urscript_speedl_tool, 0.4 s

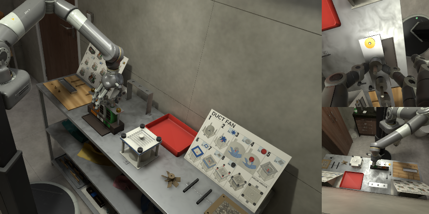R -167 798 1149, 0 100 0, -88 0 -47, 28, tips 0 -26 176, 30 95 177, 0 25 178, -30 95 176. Base. Camera 978, 7 57 82, 99 -13 0

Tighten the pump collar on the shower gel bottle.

speedl(in_tool([0.000, 0.000, 0.000, 0.00, 0.00, 0.00]), a=5)
rq_move(185)
set_thumb([0.000, -0.018, 0.000])
set_index([0.000, 0.056, -0.033])
set_middle([0.000, 0.016, 0.001])
set_ring([0.000, 0.042, -0.023])
set_base([0.000, 0.000, 0.000])
